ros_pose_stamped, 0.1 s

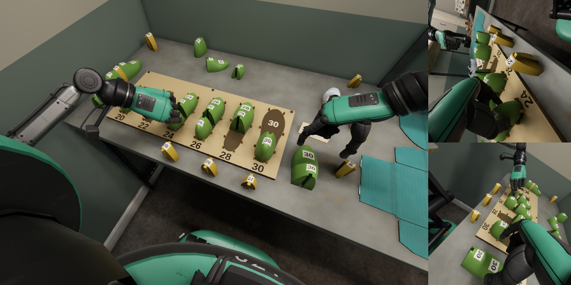R 396 -108 103, -17 1 -99, 4 100 0, 50, tips 15 3 124, 15 91 126, 7 44 74, -10 40 66, -21 39 60. L 412 279 39, 54 -3 -84, 6 100 0, 14, tips 16 -26 124, 15 -64 125, 6 -45 63, -10 -43 56, -22 -42 51. Base. Head 20 51. Camera 124 26 467, 48 22 -85, 34 -94 -4
right_pose: {position: {x: 0.3959, y: -0.1075, z: 0.1027}, orientation: {x: -0.019, y: -0.996, z: -0.002, w: 0.086}}
right_gripper: {position: 0.0498}
right_thumb: {thumb_x: 0.0147, thumb_y: 0.0027, thumb_z: 0.1245}
right_index: {index_x: 0.0148, index_y: 0.0911, index_z: 0.1256}
right_middle: {middle_x: 0.0067, middle_y: 0.0439, middle_z: 0.0741}
right_ring: {ring_x: -0.0098, ring_y: 0.0405, ring_z: 0.0659}
right_little: {little_x: -0.0215, little_y: 0.0387, little_z: 0.0598}
left_pose: {position: {x: 0.4119, y: 0.2793, z: 0.0393}, orientation: {x: 0.031, y: 0.959, z: -0.009, w: 0.282}}
left_gripper: {position: 0.0138}
left_thumb: {thumb_x: 0.0164, thumb_y: -0.0260, thumb_z: 0.1243}
left_index: {index_x: 0.0150, index_y: -0.0643, index_z: 0.1253}
left_middle: {middle_x: 0.0063, middle_y: -0.0455, middle_z: 0.0626}
left_ring: {ring_x: -0.0100, ring_y: -0.0426, ring_z: 0.0560}
left_little: {little_x: -0.0219, little_y: -0.0416, little_z: 0.0506}
base: {forward: 0.0000, left: 0.0000, turn_left: 0.000}
head: {pan: 0.351, tilt: 0.893}

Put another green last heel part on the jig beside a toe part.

right_pose: {position: {x: 0.3960, y: -0.1075, z: 0.1027}, orientation: {x: -0.019, y: -0.996, z: -0.002, w: 0.086}}
right_gripper: {position: 0.0494}
right_thumb: {thumb_x: 0.0148, thumb_y: 0.0028, thumb_z: 0.1245}
right_index: {index_x: 0.0148, index_y: 0.0913, index_z: 0.1256}
right_middle: {middle_x: 0.0067, middle_y: 0.0437, middle_z: 0.0737}
right_ring: {ring_x: -0.0099, ring_y: 0.0405, ring_z: 0.0656}
right_little: {little_x: -0.0211, little_y: 0.0391, little_z: 0.0595}
left_pose: {position: {x: 0.4120, y: 0.2793, z: 0.0334}, orientation: {x: 0.031, y: 0.959, z: -0.009, w: 0.281}}
left_gripper: {position: 0.0000}
left_thumb: {thumb_x: 0.0182, thumb_y: -0.0491, thumb_z: 0.1172}
left_index: {index_x: 0.0188, index_y: -0.0435, index_z: 0.1177}
left_ring: {ring_x: -0.0102, ring_y: -0.0428, ring_z: 0.0558}
left_little: {little_x: -0.0213, little_y: -0.0411, little_z: 0.0509}
head: {pan: 0.351, tilt: 0.891}
